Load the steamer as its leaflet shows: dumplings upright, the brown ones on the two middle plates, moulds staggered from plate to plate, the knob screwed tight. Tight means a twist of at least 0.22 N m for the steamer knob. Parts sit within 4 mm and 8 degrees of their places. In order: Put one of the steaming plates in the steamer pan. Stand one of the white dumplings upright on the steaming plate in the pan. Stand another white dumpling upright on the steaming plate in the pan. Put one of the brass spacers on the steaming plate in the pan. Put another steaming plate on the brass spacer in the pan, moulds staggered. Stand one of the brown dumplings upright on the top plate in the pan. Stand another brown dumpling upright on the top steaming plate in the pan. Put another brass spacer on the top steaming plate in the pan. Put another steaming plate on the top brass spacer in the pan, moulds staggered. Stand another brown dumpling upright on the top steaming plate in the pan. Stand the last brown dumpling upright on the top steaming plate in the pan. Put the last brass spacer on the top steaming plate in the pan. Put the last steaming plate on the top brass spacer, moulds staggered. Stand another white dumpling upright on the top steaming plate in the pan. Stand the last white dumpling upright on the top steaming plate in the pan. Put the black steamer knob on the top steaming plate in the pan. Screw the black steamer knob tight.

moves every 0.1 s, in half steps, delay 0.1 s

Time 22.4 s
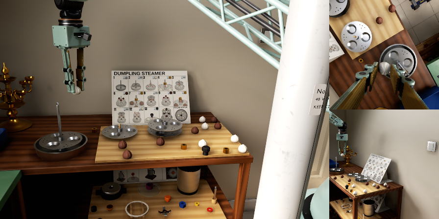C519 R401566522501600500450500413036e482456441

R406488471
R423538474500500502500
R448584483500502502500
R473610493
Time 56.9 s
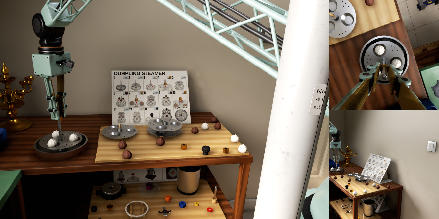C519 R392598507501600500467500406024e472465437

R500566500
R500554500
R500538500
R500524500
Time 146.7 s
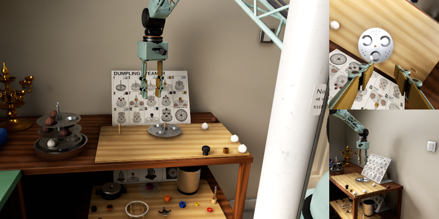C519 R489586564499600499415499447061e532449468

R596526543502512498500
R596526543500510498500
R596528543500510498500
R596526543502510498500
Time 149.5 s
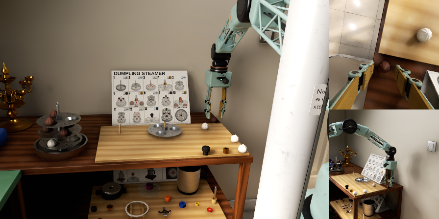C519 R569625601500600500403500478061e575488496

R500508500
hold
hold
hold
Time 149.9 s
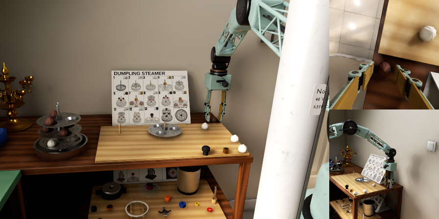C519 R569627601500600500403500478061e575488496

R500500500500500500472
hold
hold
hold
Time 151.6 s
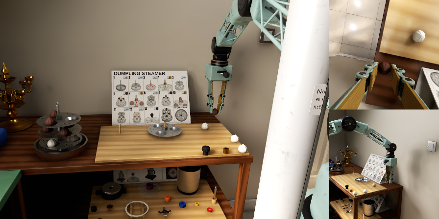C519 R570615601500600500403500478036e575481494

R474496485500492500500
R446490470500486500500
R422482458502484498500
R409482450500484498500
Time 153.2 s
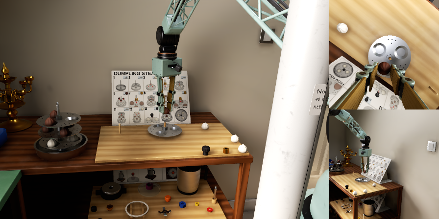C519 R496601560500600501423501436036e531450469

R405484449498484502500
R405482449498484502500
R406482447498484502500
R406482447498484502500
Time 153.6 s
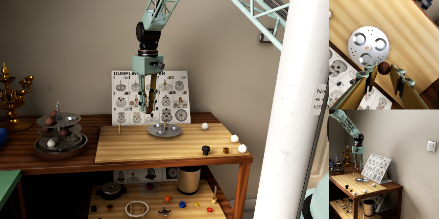C519 R477598550500600501431501428036e523447463

R406484447498484502500
R405484449498484502500
R403484449498484502500
R405484449500484502500
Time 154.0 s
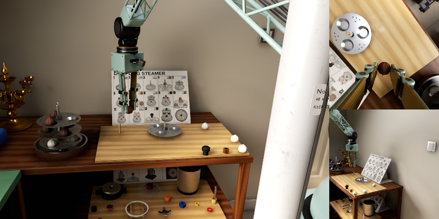C519 R456594538501600500440501420036e511446456

R406482447500484502500
R404482447500484502500
R403484449498484502500
R405484449498484502500
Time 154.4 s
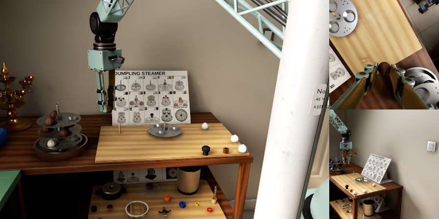C519 R435590527501600501450501413036e499445448

R405484449500484502500
R406486447500484502500
R413494452500484502500
R424500458500484502500
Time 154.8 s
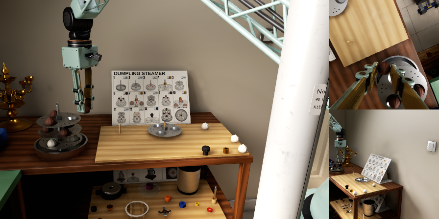C519 R412587514501600500463501407036e485450439

R448518473500488502500
R472534485
R489534494
R498522498499500504500
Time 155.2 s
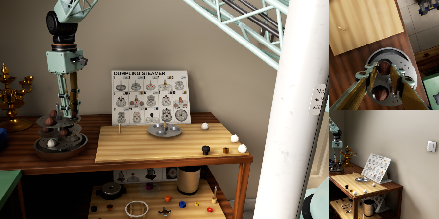C519 R404593509501600500468501405036e480455437

R502512500
hold
hold
hold
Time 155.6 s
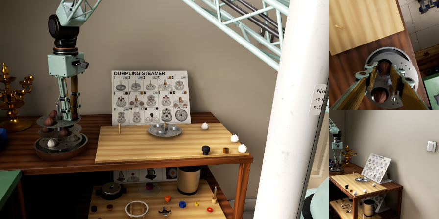C519 R404594509500600500468500405036e480454438

R498500500500500500518
hold
R500500500
hold
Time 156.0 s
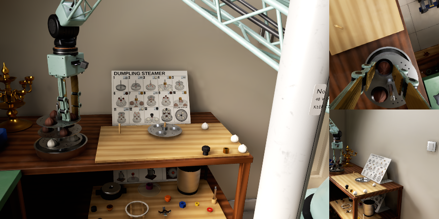C519 R404594509500600500468500405054e480454437

R500496500
R502472500
R506444501
R525422498
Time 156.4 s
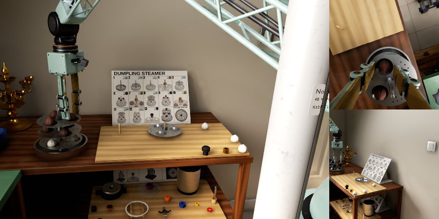C519 R404590510500600500468500405055e481453437

R547420498
R573440499
R593466500
R604494498
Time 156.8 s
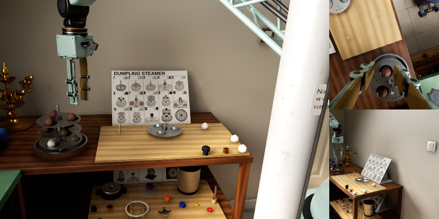C519 R419575509499600501468501405055e493436433

R604508496
R604518498
R604522500
R604522498
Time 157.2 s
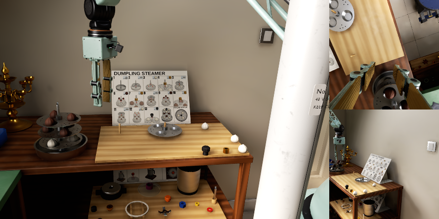C519 R440578509498600501468500405055e503428433

R602520498
R604520498
R602522498
R602524498
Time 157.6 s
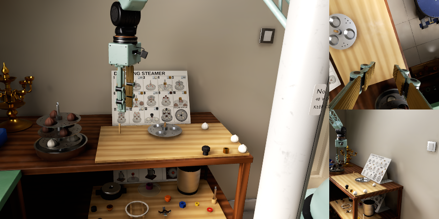C519 R465583508498600501468500405055e517420435

R604522498
R604520498
R602522496
R602522496
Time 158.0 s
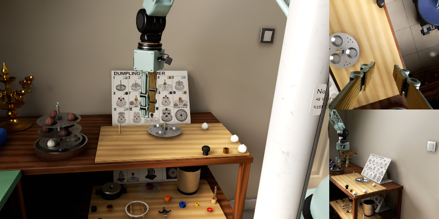C519 R488588508498600501468500405055e529416438

R602520498
R604522498
R602524498499502496500
R602522498
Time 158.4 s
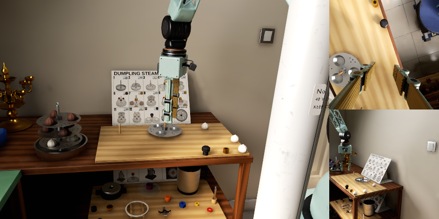C519 R511593507498600500468500405055e540414441

R602522498
R604522498
R602522498
R602522498
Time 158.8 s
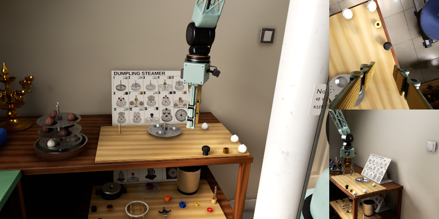C519 R531598507499600500468500405055e550414444

R602524498
R600528497
R594530496
R580534498
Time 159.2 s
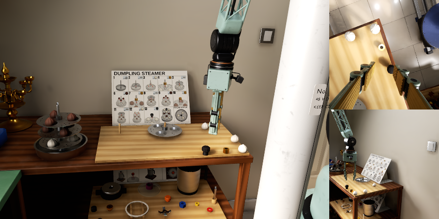C519 R556604506498600500468500405055e566416450

R561534499
R536530500
R516524501
R504514501
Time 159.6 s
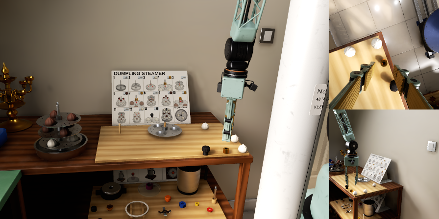C519 R566611506499600500468500405055e572420455

hold
hold
hold
R500522500
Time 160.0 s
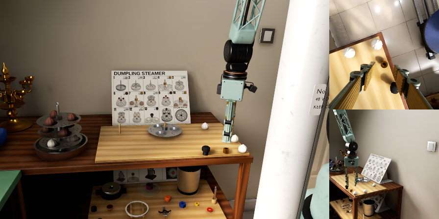C519 R566611506500600500468500405055e571420455

R500544500
R500554502
R500548500
R500536500
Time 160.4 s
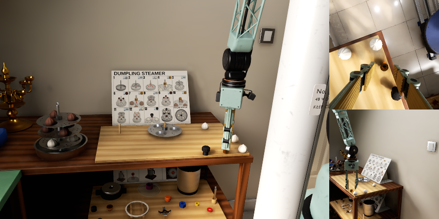C519 R565620506500600500468500405055e570426460

R500522502
R500508500
hold
hold
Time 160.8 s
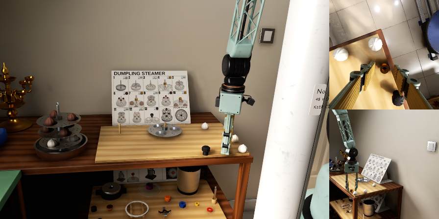C519 R565625506500600500468500405055e570430464

hold
R500500500500500500463
hold
hold
hold
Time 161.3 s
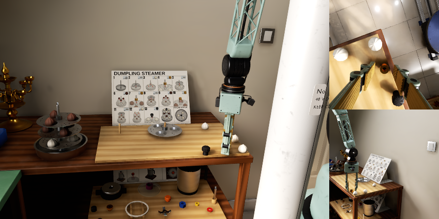C519 R565625506500600500468500405044e570430464

hold
hold
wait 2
R500494500500500500490
R500482500
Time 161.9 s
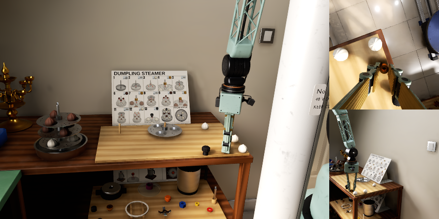C519 R565625506500600500468500405024e570430464

R500468498
R500454498
R500452500
R500462500
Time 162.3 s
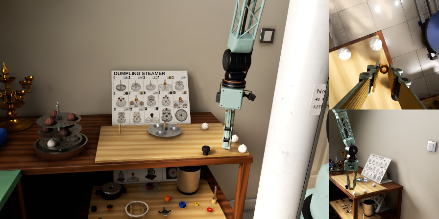C519 R565618506500600501468501405024e570425460

R500480502
R500492500
hold
R500500500
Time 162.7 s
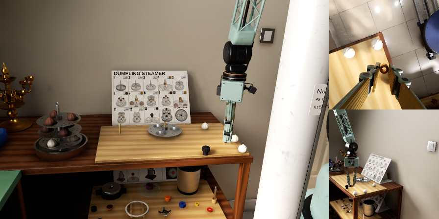C519 R565613506500600500468500405024e571421456

hold
R484496501
R455488500
R425480501
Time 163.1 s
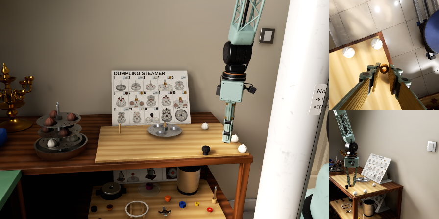C519 R563612506500600500467500405024e568420455

R404476502
R394472502
R392472499
R392474501
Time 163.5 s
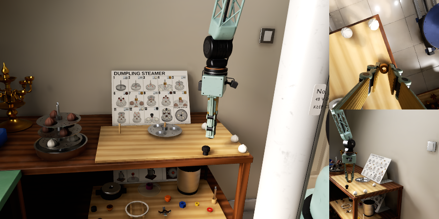C519 R545607506502600500467501405024e557419451

R392474501
R392474501
R392472501
R392474501
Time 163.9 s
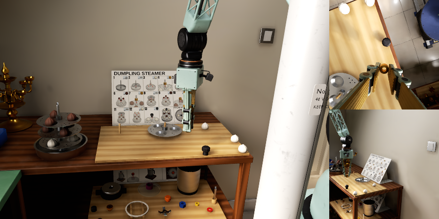C519 R521601506502600500467501405024e543418446

R392474501
R392474501
R392474501
R394474502
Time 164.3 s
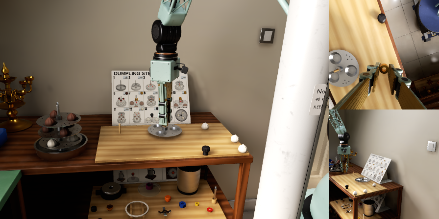C519 R497595507502600500467501405024e530418441

R394474502
R392472501
R392472501
R392474501
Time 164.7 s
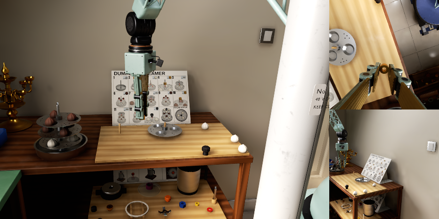C519 R470588507502600500467500405024e516422436

R392474501
R392474501
R394474502
R394476502
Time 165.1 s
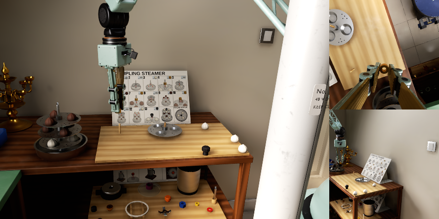C519 R449582507502600500467500405024e507426434

R392474501
R392472501
R394474504
R394476502
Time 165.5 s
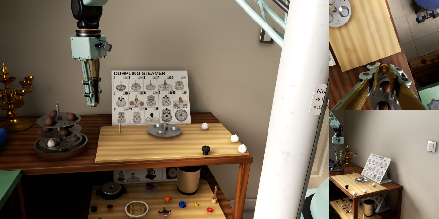C519 R425576507502600500467500405024e495434433

R392480503
R400484503
R414490501
R437498501
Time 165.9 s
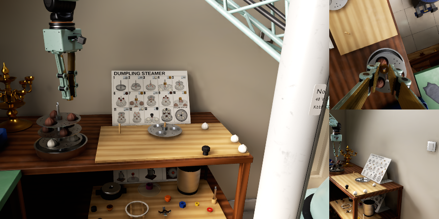C519 R400571507502600499467500405024e480449433

R459508503
R479510502
hold
hold
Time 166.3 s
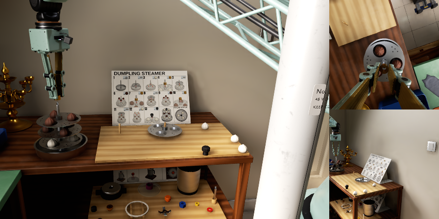C519 R392572507501600500468500405024e477454433

hold
R500502500
hold
R500502500
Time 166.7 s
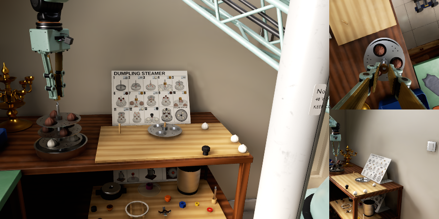C519 R392572507500600500468500405024e477453433

R500510500
R500518500
R500524500
R500524500
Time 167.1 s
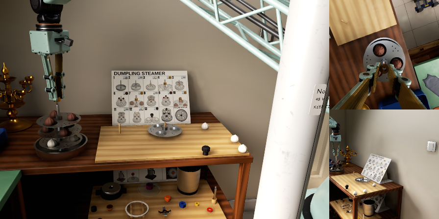C519 R392574507500600500468500405024e477454433

R500522500
R500522500
R500526500
R500534500
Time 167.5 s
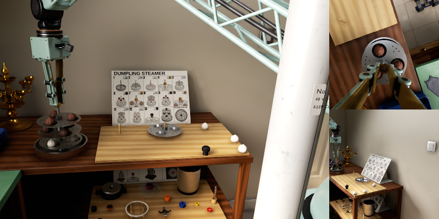C519 R392580507500600500468500405024e475457434

R500536500
R500532500
R500524500
R500516500
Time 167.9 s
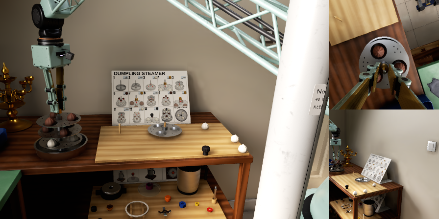C519 R392587507500600500468500405024e474459435

R500508500
hold
hold
R500502500500502500522
hold
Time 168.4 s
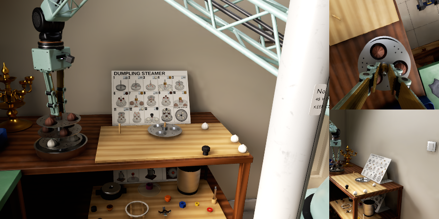C519 R392589507500600500468500405024e474460435

hold
hold
hold
hold
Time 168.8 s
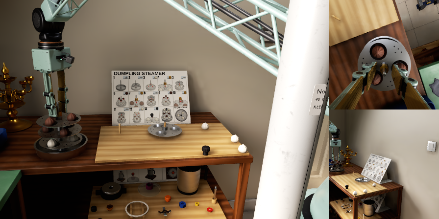C519 R392589507500600500467500406046e474460435

R500484500500494500500
R500454500500486500500
R500422500500482500500
R500402500500482500500
